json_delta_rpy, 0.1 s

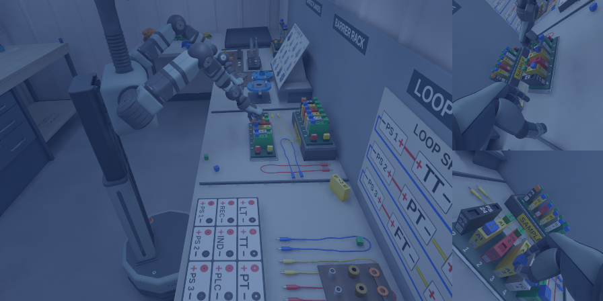R 579 -34 105, 3 0 -100, 96 -27 3, 8, tips 13 25 104, 13 52 105, 5 38 52, -8 36 47. L 569 223 145, 0 0 -100, -56 83 0, 33, tips 13 -8 104, 12 -70 105, 5 -37 62, -8 -33 55. Base. Camera 158 -1107 796, 19 78 -59, 96 -28 -7

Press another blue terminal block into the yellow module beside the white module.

{"right": {"grip": 0.00}}
